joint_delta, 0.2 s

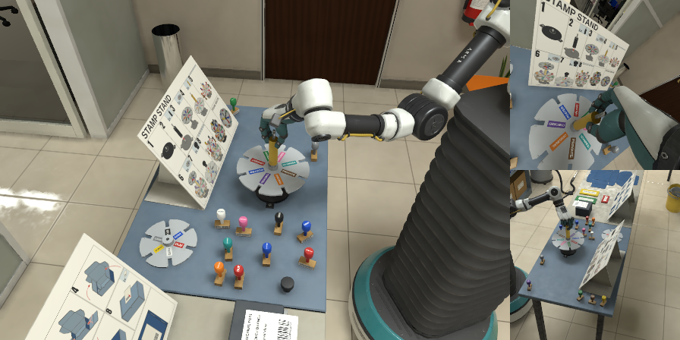R joints 37 -10 72 -44 -92 63, 578 -252 203, 2 -3 -100, 40 -92 3, 17, tips 16 32 123, 24 64 125, 6 65 124, -10 43 56, -22 42 51. Torso joints 445. Base. Camera 855 491 888, -20 -68 -71, -95 30 -1

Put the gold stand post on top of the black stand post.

R589501331474391766485t502527488i497486495m500485493r500500500l500500500 B500500500
